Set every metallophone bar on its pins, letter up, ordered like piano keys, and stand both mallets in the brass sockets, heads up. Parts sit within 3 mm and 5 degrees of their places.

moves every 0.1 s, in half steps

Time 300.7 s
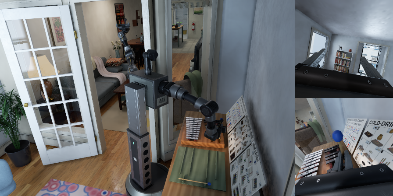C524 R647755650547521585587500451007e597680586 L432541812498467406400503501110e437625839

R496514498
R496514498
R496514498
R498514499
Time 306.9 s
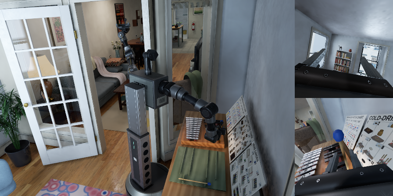C524 R647760650547522585587501451035e597685587 L432541812498467406400503501110e437625839

hold
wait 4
R483494475
R470488449500500500493
R458490428497504503500
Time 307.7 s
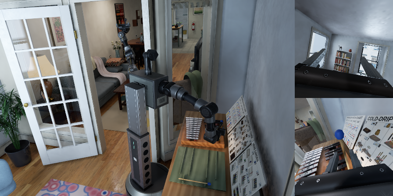C524 R644758644548523585587501451032e596683586 L433541813498467406400503501110e437625839

R456498423493508506500
R457508424487518510500
R461518430481524513500
R462524433477528516500
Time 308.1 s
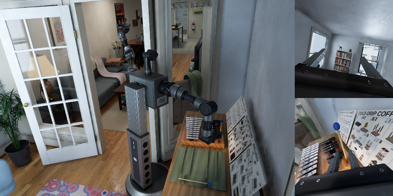C524 R636760629556535575580501440028e594677583 L432541812498467406400503501110e437625839

R461526430477528518500
R458526427478530519500
R457524426478530519500
R457526426480528520500
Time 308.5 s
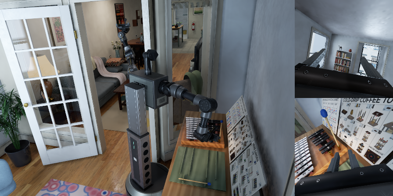C524 R628764615563553557566501425028e593671581 L432541812498467406400503501110e437625839

R456526428483528523500
R456526428485530524500e493460490
R458522428485530524500
R456524428485530524500
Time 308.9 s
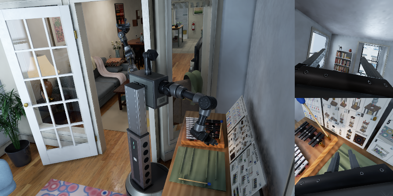C524 R620769601563568538550502413028e591665580 L432541812498467406400503501110e437625839

R452524426484528526500
R451524428486528527500
R451524428488528527500
R451524428490530526500
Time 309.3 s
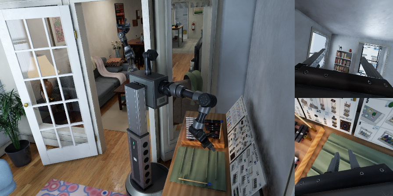C524 R611773587555581519532501405028e591661579 L432541812498467406400503501110e437625839

R451524428492530527500
R450522430494528528500
R450522430493528530500
R448522431493528530500
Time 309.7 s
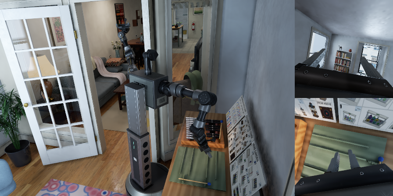C524 R602777574540591506512502401028e590657579 L432541812498467406400503501110e437625839

R449522429494530528500
R448522431498530530500
R448522431502530529500
R448520435502528529500
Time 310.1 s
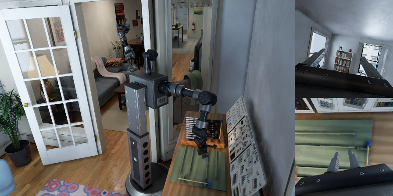C524 R592780560522597500492502400028e591657580 L432541812498467406400503501110e437625839

R451520439502528529500
R455522445502530529500
R456526445503528528500
R454540436501520518500
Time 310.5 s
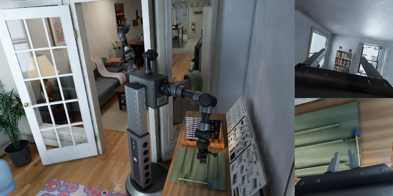C524 R584785550503600500473500404028e591662580 L432541812498467406400503501110e437625839

R450556425500510509500
R452562430500504504500
R462554443e480572495
R478536466
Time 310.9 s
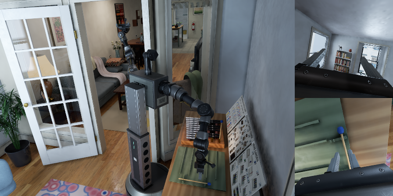C524 R576795538499600500470500405028e588682579 L433541812498467406400503501110e437625839

R489514484
hold
hold
hold
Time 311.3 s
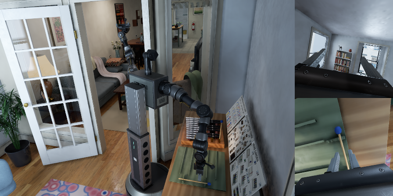C524 R576796538500600500470500405028e587684578 L433541812498467406400503501110e437625839

hold
R500512496502500505500
R502522495505500513500
R507530494506498520500
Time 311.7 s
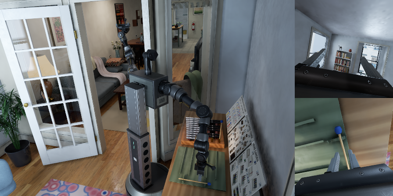C524 R576798538494600502470500405028e586685578 L432541812498467406400503501110e437625839

R509532495507498523500
R508528497506498520500
R506524496503498517500
R500524496502500510500
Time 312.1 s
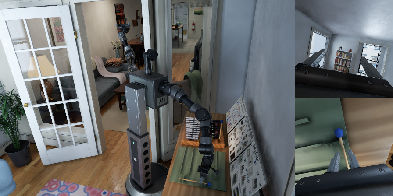C524 R578802538481598505471499404028e585691579 L433541812498467406400503501110e437625839

R498528495
R494530495
R498526495
R497522497
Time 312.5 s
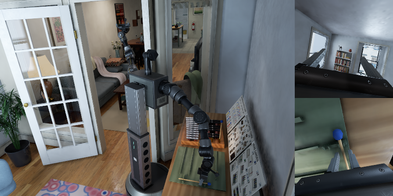C524 R577807538480598506471500404028e582696579 L432541812498467406400503501110e437625839

R499516497
R497512497
hold
hold
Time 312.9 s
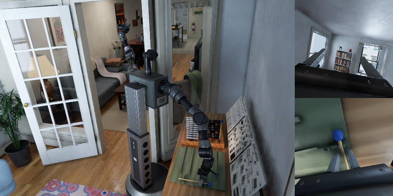C524 R577808538480598506471500404028e581698579 L432541812498467406400503501110e437625839

R500504496500500500472
hold
hold
hold
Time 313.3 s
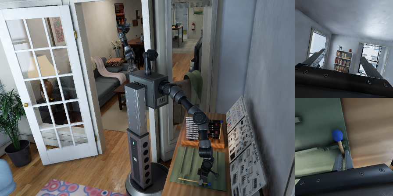C524 R577808538480598506471500404007e581698579 L433541812498467406400503501110e437625839

hold
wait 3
R500500496
R499478497
R500454500499498497500
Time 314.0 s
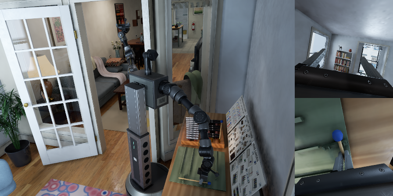C524 R577806538480598506471500404007e582696579 L432541812498467406400503501110e437625839

R506442507500492491500
R512448518500486485500
R517456532499480478500
R522460538500476471500
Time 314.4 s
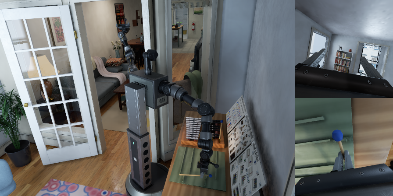C524 R580795543492600503481501402007e590681580 L432541812498467406400503501110e437625839

R525462542499474469500
R527462543499474469500
R526462545499474469500
R526462545499474469500
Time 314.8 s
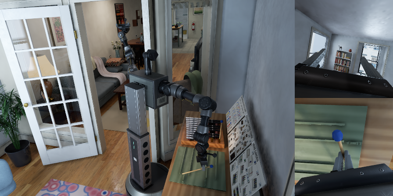C524 R586787552512599502499502400007e591668580 L432541812498467406400503501110e437625839

R526464545499472467500
R527464547499472467500
R531464558504474467500
R533460569508474468500
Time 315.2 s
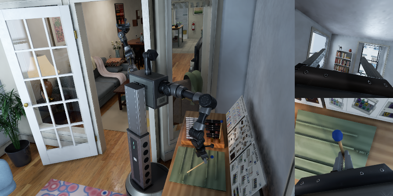C524 R592779563533594506518500402007e591664580 L432541812498467406400503501110e437625839

R536460575509474469500
R535462579509472469500
R537466580509472469500
R534470581511472470500
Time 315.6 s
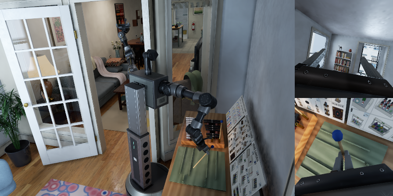C524 R600771579549585519536500407007e592662580 L432541812498467406400503501110e437625839

R536472586515472472500
R538472591518472471500
R539472594518474471500
R538474596518474471500
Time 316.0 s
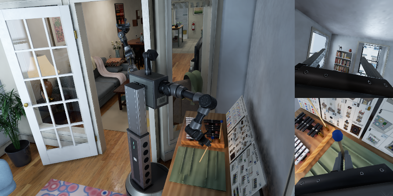C524 R609765597559572537553500415007e592664580 L432541812498467406400503501110e437625839

R538476596519474473500
R538478600520472474500
R539478603521472477500
R537480602521472477500
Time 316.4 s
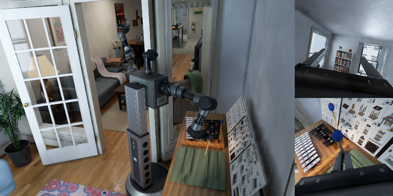C524 R617760617561555557568500427007e592667580 L432541812498467406400503501110e437625839

R539474603523472478500
R537468604524472480500
R538456607524472480500
R535450603523474482500
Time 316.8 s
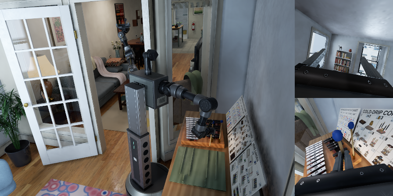C524 R625753638556536575580500441007e593669581 L432541812498467406400503501110e437625839

R531450588524476485500
R522460569522478486500
R516484549515484491500
R510504535
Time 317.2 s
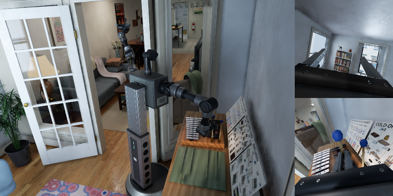C524 R630747652547522585587500452007e594671582 L432541812498467406400503501110e437625839

R506510520
hold
hold
hold
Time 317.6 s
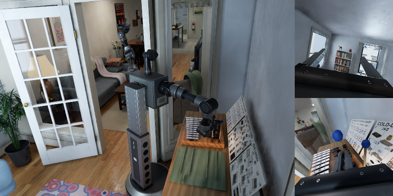C524 R631748654547522585588500452007e595673583 L432541812498467406400503501110e437625839

hold
hold
R497506497
R497510497
R496514498
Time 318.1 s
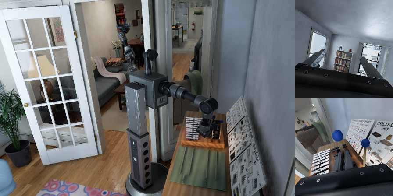C524 R631749653547522585587500452007e595673583 L432541812498467406400503501110e437625839

R496514498
R496514498
R496514498
R496516498
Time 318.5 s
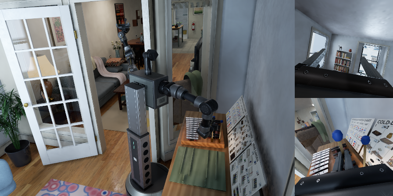C524 R631751653547522585587500452007e595676583 L432541812498467406400503501110e437625839

R496516498
R496514498
R496512498
R496514498
